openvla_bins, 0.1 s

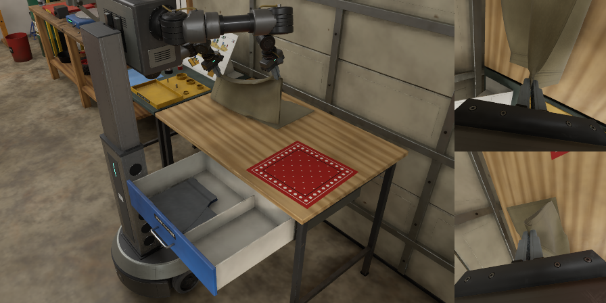R 235 -355 1924, 33 63 70, -70 66 -26, 3. L -47 -425 2246, 37 58 72, -68 70 -22, 5. Base. Camera 1226, -3 -83 -56

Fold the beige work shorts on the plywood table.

136 127 136 130 129 126 0 132 127 132 128 128 128 9 128 128 128
